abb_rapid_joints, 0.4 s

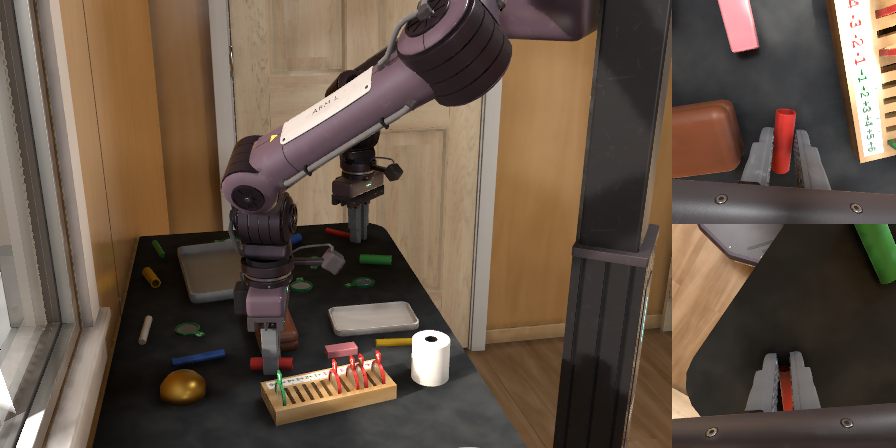R joints 50 15 -95 76 -63 -33 154, 366 -21 833, 0 0 -100, 17 99 0, 11. L joints -29 59 -2 89 -54 -27 100, 262 466 835, 0 0 -100, -46 89 0, 18. Torso joints 915. Base. Camera -238 1226 1365, 44 -83 -34, -89 -46 -1
T_ROB_R: MoveAbsJ [50.0,15.4,-95.2,76.4,-62.8,-32.9,154.4], vmax, fine, tool0;
T_ROB_R: g_MoveTo 10.7;
T_ROB_L: MoveAbsJ [-29.0,58.6,-2.2,89.3,-54.3,-27.1,100.0], vmax, fine, tool0;
T_ROB_L: g_MoveTo 18.4;
Set_torso [915.3];
Set_base [0.0,0.0,0.0];

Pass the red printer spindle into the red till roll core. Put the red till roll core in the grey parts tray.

T_ROB_R: MoveAbsJ [50.2,15.8,-94.8,77.5,-63.8,-33.1,155.2], vmax, fine, tool0;
T_ROB_R: g_MoveTo 0.4;
T_ROB_L: MoveAbsJ [-30.1,59.2,-1.1,90.5,-54.9,-26.9,101.0], vmax, fine, tool0;
T_ROB_L: g_MoveTo 0.0;
Set_base [0.0,-0.1,0.0];
